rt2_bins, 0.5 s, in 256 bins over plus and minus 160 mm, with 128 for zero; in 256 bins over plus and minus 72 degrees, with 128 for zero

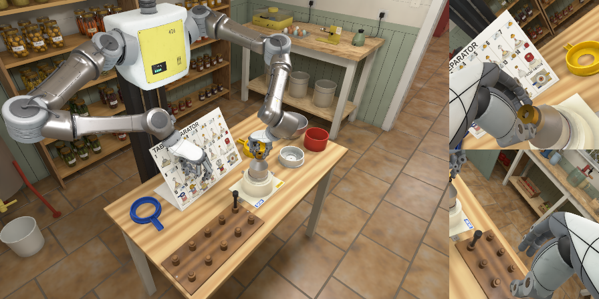R 546 -235 281, 0 0 -100, 90 43 1, 48, tips 13 19 134, 25 83 135, 7 83 135, -11 43 71. L 575 89 188, 0 -1 -100, 100 2 0, 26, tips 15 -29 134, 26 -71 135, 7 -71 135, -11 -45 62. Base. Camera 1123 -688 971, -54 56 -63, 72 69 -1

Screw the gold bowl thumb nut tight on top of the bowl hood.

0 128 128 128 128 128 128 136 128 128 128 128 128 128 128 128 128 128 128 128 128 128 128 128 129 33 227 127 128 128 128 128 128 128 128 128 128 128 128 128 128 128
